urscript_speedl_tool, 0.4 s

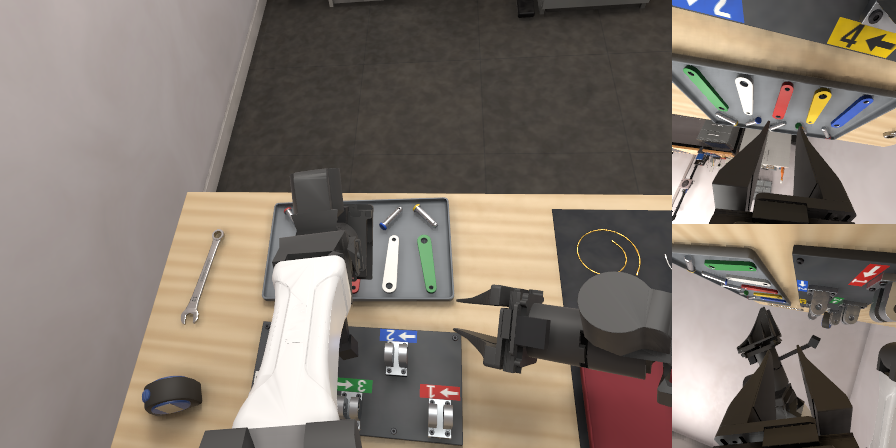R 67 602 200, -88 34 33, -20 37 -91, 33. L -86 657 306, 5 83 56, -99 -1 10, 36. Camera 720, -14 86 49, 99 16 0

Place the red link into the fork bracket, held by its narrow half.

speedl(in_tool([-0.039, 0.020, 0.140, 0.24, -0.54, -0.56]), a=5) # right
rq_move(144) # right
speedl(in_tool([-0.008, -0.006, 0.040, 0.04, -0.01, 0.02]), a=5) # left
rq_move(131) # left
